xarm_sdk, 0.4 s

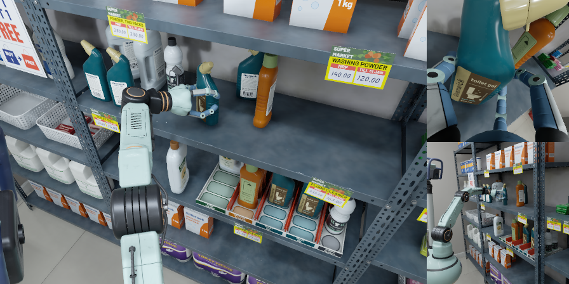R 699 207 491, 77 -58 -26, -60 -80 1, 73, tips 0 -78 145, 18 20 148, -18 22 148. Base. Camera -40 -136 1071, 66 30 -69, 41 -91 0
arm.set_servo_cartesian([698.7, 206.9, 491.5, 178.0, -74.8, -34.8])
arm.set_gripper_position(437)
arm.move_thumb(0.0, -78.5, 145.2)
arm.move_index(18.0, 20.1, 148.1)
arm.move_middle(-18.3, 21.6, 148.0)
base.move(0.0, 0.0, 0.0)

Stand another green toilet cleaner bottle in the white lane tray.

arm.set_servo_cartesian([697.8, 207.4, 510.3, 178.3, -74.8, -35.1])
arm.set_gripper_position(349)
arm.move_thumb(0.0, -44.9, 150.0)
arm.move_index(9.0, -3.8, 140.1)
arm.move_middle(-8.5, -3.2, 139.8)
